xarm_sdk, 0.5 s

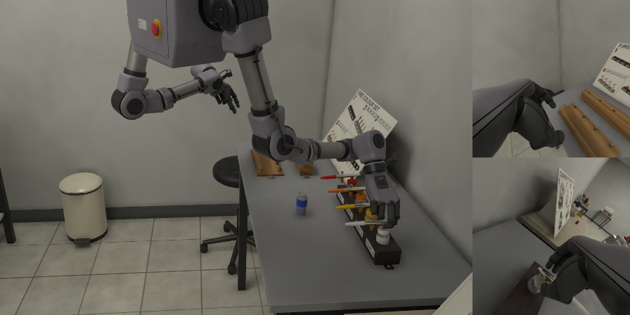R 411 -432 119, 5 -2 -100, -40 -92 0, 27, tips 15 26 124, 22 68 126, 5 68 125, -11 40 66, -27 38 59. L 388 300 253, 36 -30 -88, -64 -77 0, 28, tips 15 -17 125, 23 -76 126, 5 -43 74, -11 -40 66, -27 -38 59. Base. Camera -587 -1111 826, 52 75 -42, 82 -57 1
right.set_servo_cartesian([411.2, -432.2, 119.2, -180.0, -3.3, -23.4])
right.set_gripper_position(239)
right.move_thumb(15.1, 25.7, 124.0)
right.move_index(22.3, 67.8, 125.6)
right.move_middle(5.0, 67.6, 125.3)
right.move_ring(-11.3, 40.2, 66.1)
right.move_little(-27.1, 38.0, 59.2)
left.set_servo_cartesian([388.1, 300.5, 252.8, -179.9, -28.1, -40.1])
left.set_gripper_position(248)
left.move_thumb(15.3, -16.7, 124.6)
left.move_index(23.1, -75.9, 126.0)
left.move_middle(5.0, -43.4, 74.0)
left.move_ring(-11.3, -40.2, 65.9)
left.move_little(-27.1, -37.8, 59.1)
base.move(0.0, 0.0, 0.0)

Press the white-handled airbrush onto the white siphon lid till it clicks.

right.set_servo_cartesian([410.3, -431.1, 141.2, -180.0, -3.3, -23.4])
right.set_gripper_position(260)
right.move_thumb(15.1, 23.7, 124.0)
right.move_index(22.3, 69.8, 125.6)
right.move_middle(5.0, 69.6, 125.3)
right.move_ring(-11.4, 40.5, 65.8)
right.move_little(-27.2, 38.0, 59.3)
left.set_gripper_position(246)
left.move_thumb(15.2, -16.8, 124.6)
left.move_index(23.3, -76.3, 126.0)
left.move_middle(5.0, -43.2, 73.4)
left.move_ring(-11.4, -40.6, 65.8)
left.move_little(-27.1, -37.8, 59.2)
base.move(0.1, 0.3, 0.0)
